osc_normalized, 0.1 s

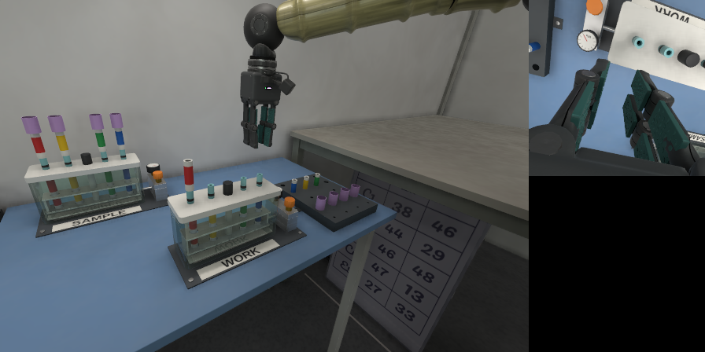R 749 -97 1094, 0 1 -100, -2 100 1, 28. Camera 272 218 1244, 74 -53 -40, -56 -83 6

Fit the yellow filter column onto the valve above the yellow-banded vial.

[0.034, -0.148, -0.052, 0.000, 0.000, 0.000, 0.50]
